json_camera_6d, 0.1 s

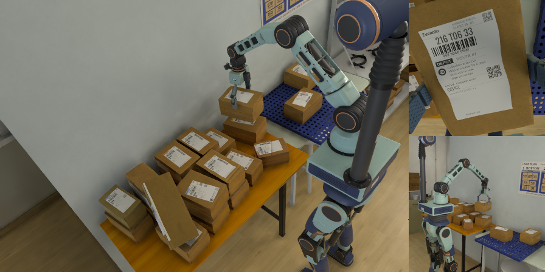R 191 -187 1633, 16 71 68, 53 -64 55, 132. Base. Camera 2027, -16 -71 -68
{"arm": {"position": [0.191, -0.187, 1.633], "rotation": [-0.832, -0.272, 0.483, 0.530, -0.645, 0.551], "gripper": 0.132}, "base": [0.000, 0.000, 0.000]}

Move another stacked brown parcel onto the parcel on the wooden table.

{"arm": {"position": [0.203, -0.176, 1.664], "rotation": [-0.832, -0.278, 0.480, 0.531, -0.649, 0.545], "gripper": 0.127}, "base": [0.000, 0.000, 0.000]}
